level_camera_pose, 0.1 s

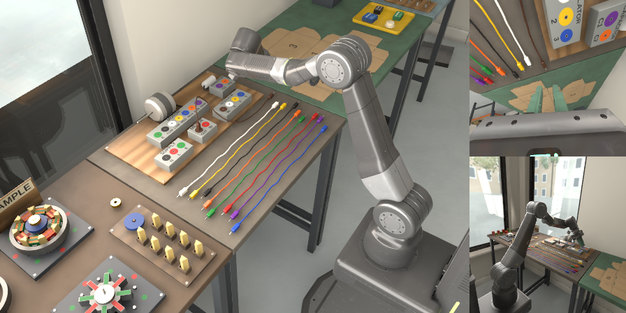R 74 881 1277, 27 83 49, -70 -18 69, 19. Base. Camera 1839, -2 71 71, 100 3 0
R519720569527583549430482569019 B500500500

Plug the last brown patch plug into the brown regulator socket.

R519730571533577555422490561019
